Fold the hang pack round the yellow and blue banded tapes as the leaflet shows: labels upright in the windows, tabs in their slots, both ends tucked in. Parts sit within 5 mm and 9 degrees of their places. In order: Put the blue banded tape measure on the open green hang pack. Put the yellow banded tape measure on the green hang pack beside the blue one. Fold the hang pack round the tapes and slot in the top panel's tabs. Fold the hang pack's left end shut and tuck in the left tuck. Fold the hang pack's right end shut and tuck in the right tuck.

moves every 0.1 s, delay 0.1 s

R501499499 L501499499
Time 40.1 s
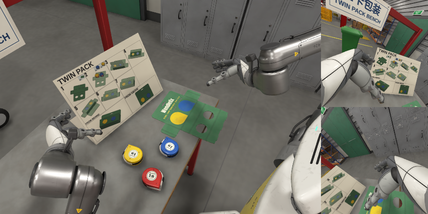C549 R548634407418551526537513592104t509490633i525612635m507613635r489613631e657580390 L440633350538554575588504453104t509510633i525388635m506387635r489387631e442676242

R501498499 L501498499
R501494500e498494500 L501494499e500495501
R501489500e498488500 L501489499e500490501
R501484499e498482500 L501484499e500485501
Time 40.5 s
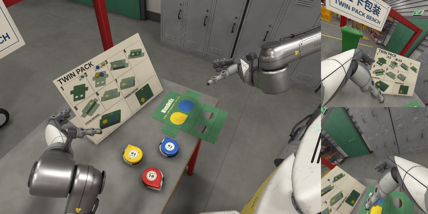C549 R548632407418551526537513592104t509490633i525612635m507613635r489613631e657579390 L440631350538554575588504453104t509510633i525388635m506387635r489387631e442675242

R501480499e498480500 L501480499e500481501
R501476499e500479500 L501476500e499478502
R501474499e501480500 L501474500e499476502
R501475499e501480500 L501475499e499477502
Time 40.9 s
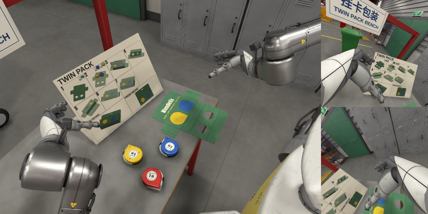C549 R548623407418551526537513592104t509490633i525612635m507613635r489613631e657571390 L440622350538554575588504453104t509510633i525388635m506387635r489387631e442667242

R501479499e499479500 L501479499e500480500
R501480499e498478500 L500480499e500481500
R501479499e498478500 L500479499e500481501
R501478499e499478500 L501478499e500480501
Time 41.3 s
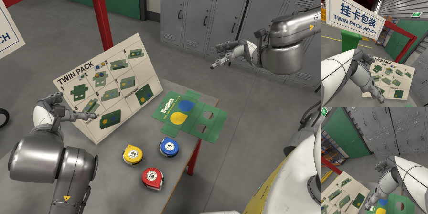C549 R548613407418551526537513592104t509490633i525612635m507613635r489613631e658563390 L440613350538554575588504453104t509510633i525388635m506387635r489387631e442657242

R501480500e498478500 L502479499e500480500
R501479500e499478500 L501479499e500480500
R501478499e499479500 L501478499e500480501
R501479499e499479500 L501479499e500480501
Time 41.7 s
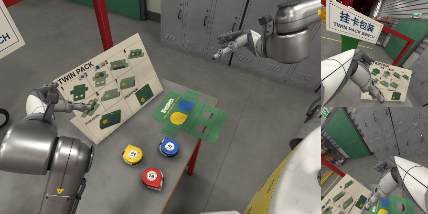C549 R548604407418551526537513592104t509490633i525612635m507613635r489613631e658554390 L440604350538554575588504453104t509510633i525388635m506387635r489387631e442648242

R502481499e498478500 L501480499e501482501
R502479499e499477500 L501478499e500480501
R501477499e498477499 L501477499e500478501
R501478499e498478499 L501479499e500479500
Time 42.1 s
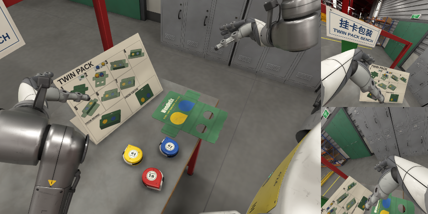C549 R548595407418551526537513592104t509490633i525612635m507613635r489613631e658545390 L440595350538554575588504453104t509510633i525388635m506387635r489387631e442639242

R501480499e498478500 L501480499e500481500
R501480499e498478500 L501479499e500481501
R501478499e498478500 L501478500e500480501
R501477499e498478500 L501478500e500479501
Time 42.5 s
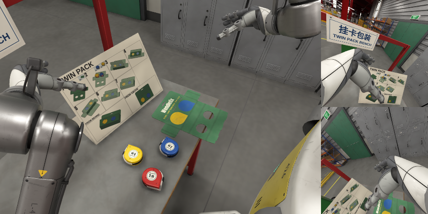C549 R548586407418551526537513592104t509490633i525612635m507613635r489613631e658535390 L440586350538554575588504453104t509510633i525388635m506387635r489387631e442630242

R501479499e498478500 L501478499e500480501
R501482499e497478500 L501481498e501482500
R501485500e496477500 L501486499e502485499
R501490499e496483500 L501491499e502491499
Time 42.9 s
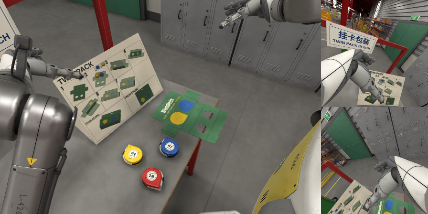C549 R548578407418551526537513592104t509490633i525612635m507613635r489613631e658526390 L440577350538554575588504453104t509510633i525388635m506387635r489387631e442621242

Re497493500
hold
hold
hold
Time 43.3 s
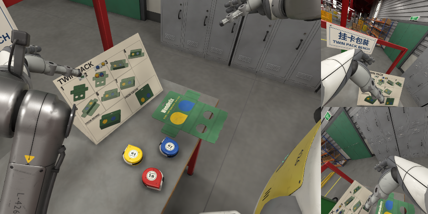C549 R548577407418551526537513592104t509490633i525612635m507613635r489613631e657522390 L440576350538554575588504453104t509510633i525388635m506387635r489387631e442619241

L501498499
hold
B497496502
B491490506
B484482511
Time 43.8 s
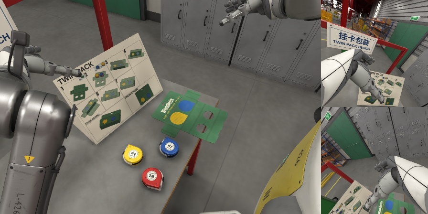C549 R548577407418552526537513592104t509490633i525612635m507613635r489613631e658522391 L440576349538554575588503453104t509510633i525388635m506387635r489387631e443619241

B478475515
B472468519
B467463522
R502499501 B463458525
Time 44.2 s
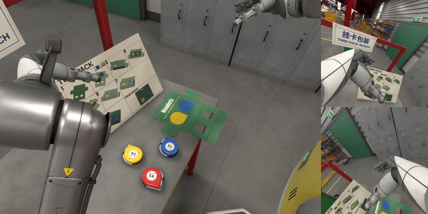C549 R558576407417551522532513594104t509490633i525612635m507613635r489613631e667523396 L454576343534554577591504458104t509510633i525388635m506387635r489387631e458618237

B460453527
B458450529
B457449530
B456449531
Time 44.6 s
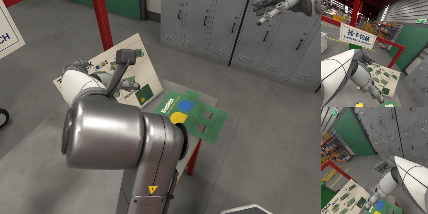C549 R574576408415551515524513596104t509490633i525612635m507613635r489613631e683522405 L475576336527554580594504466104t509510633i525388635m506387635r489387631e488619230

B456450530
B457451529
B461454527
B464458525
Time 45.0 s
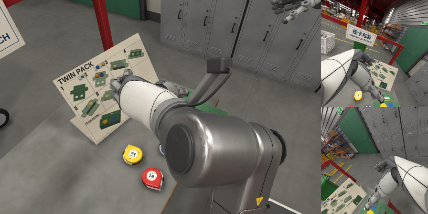C549 R591576411414551507515513598104t509490633i525612635m507613635r489613631e699522418 L500576330520554582597504474104t509510633i525388635m506387635r489387631e522619226

B468463522
B473469518
B478475515
B484482511
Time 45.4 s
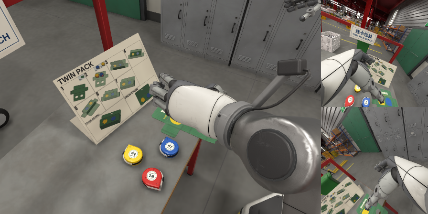C549 R603576414414551501509513599104t509490633i525612635m507613635r489613631e711522428 L516576328514554583598504480104t509510633i525388635m506387635r489387631e547619225

B491490506
hold
hold
hold
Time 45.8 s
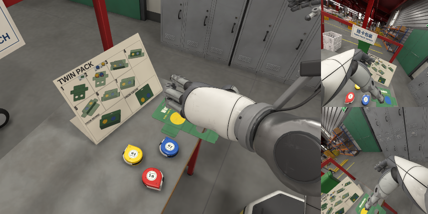C549 R606576415414551500508513599104t509490633i525612635m507613635r489613631e714522431 L520576327513554583598504482104t509510633i525388635m506387635r489387631e555619225

hold
hold
hold
hold
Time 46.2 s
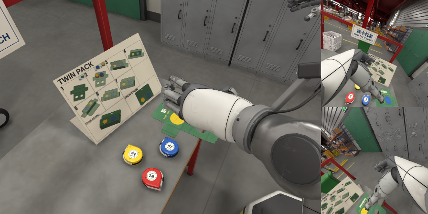C549 R606576415414551500508513599104t509490633i525612635m507613635r489613631e714522432 L520576327513554583598504482104t509510633i525388635m506387635r489387631e555619225

hold
hold
R501500499499500500500
R502501499495501501500
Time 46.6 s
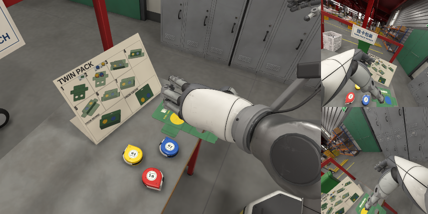C549 R605577415414551500508513599104t509490633i525612635m507613635r489613631e714522432 L520576327513554583598504482104t509510633i525388635m506387635r489387631e555619225

R503504498489502502500e503506505
R502507496483502503500e505511508
R501508493476503505500e506516512
R499508491469504506500e507521515
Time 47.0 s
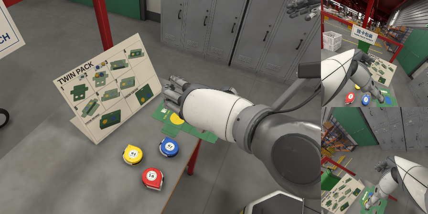C549 R605579413412547493510533594104t509490633i525612635m507613635r489613631e716526434 L520576327513554583598504482104t509510633i525388635m506387635r489387631e555619225

R498506488463505507500e508528518
R496504484457507508500e507533521
R492498481450507508500e505539523
R488490481443508509500e503545525
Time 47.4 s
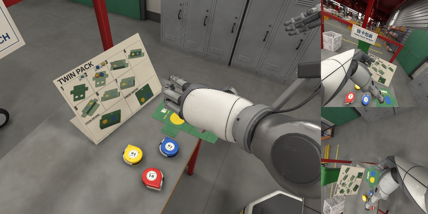C549 R603581407406527479511581558104t509490633i525612635m506613635r489613631e719537442 L520576327513554583598504482104t509510633i525388635m506387635r489387631e555619225

R485483483437509509500e499552525
R481475487433510508500e493556526
R477468495428511506500e486561525
R472465504423510503500e478565523
